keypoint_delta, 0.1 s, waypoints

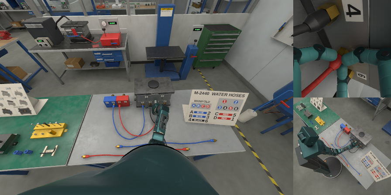R 104 761 531, 14 55 83, 65 -68 34, 13, tips 0 -18 137, 7 4 131, -15 9 136. Base. Camera 819, 0 78 63, 100 0 0

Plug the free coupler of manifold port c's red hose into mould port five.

R500499496510494503493511495t500505497i501501501m506497496 B499500500
